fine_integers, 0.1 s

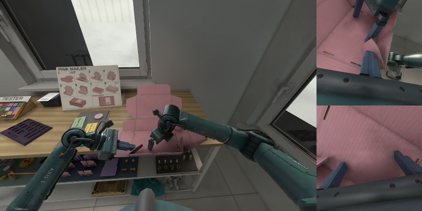R 447 -42 757, 21 18 -96, 64 -77 0, 110. L 393 80 796, 12 -81 -58, -99 -14 0, 0. Base. Camera 115 -8 1205, 82 -7 -57, -9 -100 0
44694,-4215,75695,-28394,-10254,-4037,10975,39300,8042,79599,17827,-15459,9195,0,0,0,0

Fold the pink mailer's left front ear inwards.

44676,-4126,74740,-28340,-10264,-3920,11000,38968,7074,79270,17824,-15419,9208,36,-5,9,-1
